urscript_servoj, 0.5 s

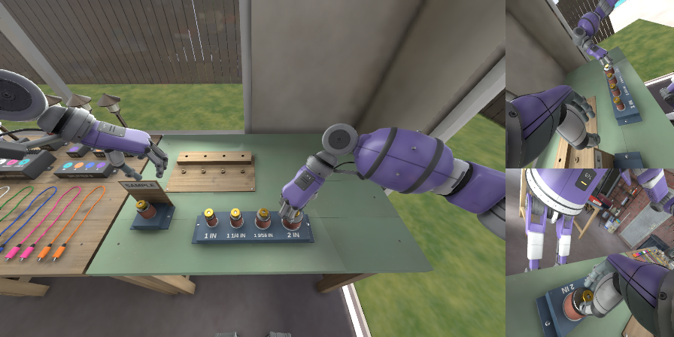R joints 84 49 -75 105 107 -78 -77, 375 -118 96, 0 1 -100, -59 81 1, 29, tips 15 24 125, 24 68 125, 7 68 125, -10 40 66. L joints 80 77 -53 114 108 -68 -39, 415 253 218, 0 0 -100, -34 94 0, 31, tips 15 -24 125, 24 -70 125, 6 -70 125, -10 -41 66. Torso joints 463. Base. Head 0 48. Camera 150 0 528, 67 0 -74, 0 -100 0
servoj([1.4644, 0.8572, -1.3073, 1.8285, 1.8687, -1.3580, -1.3463]) # right
rq_move(178) # right
set_thumb([0.015, 0.024, 0.125]) # right
set_index([0.024, 0.068, 0.125]) # right
set_middle([0.007, 0.068, 0.125]) # right
set_ring([-0.010, 0.040, 0.066]) # right
servoj([1.3996, 1.3457, -0.9255, 1.9841, 1.8934, -1.1948, -0.6799]) # left
rq_move(172) # left
set_thumb([0.015, -0.024, 0.125]) # left
set_index([0.024, -0.070, 0.125]) # left
set_middle([0.006, -0.070, 0.125]) # left
set_ring([-0.010, -0.041, 0.066]) # left
set_torso([0.463])
set_base([0.000, 0.000, 0.0000])
set_head([-0.0009, 0.8371])

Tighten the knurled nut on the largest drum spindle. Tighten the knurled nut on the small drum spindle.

servoj([1.4655, 0.8555, -1.3057, 1.8205, 1.8703, -1.3621, -1.3519]) # right
rq_move(210) # right
set_thumb([0.015, 0.034, 0.124]) # right
set_index([0.024, 0.063, 0.125]) # right
set_middle([0.007, 0.061, 0.125]) # right
servoj([1.4016, 1.3459, -0.9253, 1.9854, 1.8903, -1.1976, -0.6785]) # left
set_thumb([0.015, -0.023, 0.125]) # left
set_index([0.024, -0.069, 0.125]) # left
